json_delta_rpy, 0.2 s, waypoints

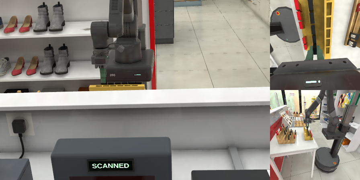R 439 -65 113, 0 0 -100, 100 1 0, 11. Base. Camera 2020 252 751, -91 -10 -40, -9 99 -5

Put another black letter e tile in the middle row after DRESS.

{"arm": {"position": {"x": -0.3, "y": -0.2, "z": -3.4}, "grip": 0.06}}
